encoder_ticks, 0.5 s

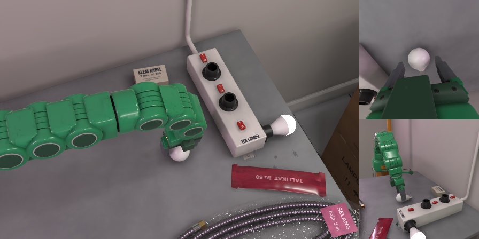R joints 3 28 2 2 9 31 84, 901 -28 805, -1 17 -99, -100 1 1, 82. Camera 561 -726 2169, 23 48 -84, 92 -39 3
2086,2362,2066,2069,2155,2395,3004,82

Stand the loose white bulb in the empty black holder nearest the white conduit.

2082,2367,2067,2075,2156,2381,3005,82
